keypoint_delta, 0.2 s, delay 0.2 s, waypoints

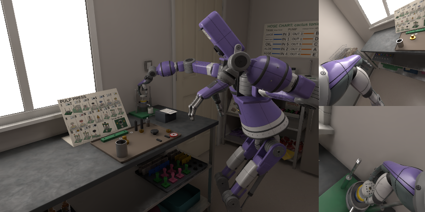R -152 450 1817, 0 100 0, -79 0 61, 43, tips 14 14 125, 24 71 125, 6 73 126, -10 42 59. L 169 289 816, 0 100 0, 99 0 11, 96, tips 15 12 123, 21 -106 124, 4 -106 125, -13 -107 122. Base. Camera 611, -1 29 96, 100 3 0

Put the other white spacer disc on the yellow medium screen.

R501507500487501509509501491t500507500i500497499m500498500r500499501 B500500500
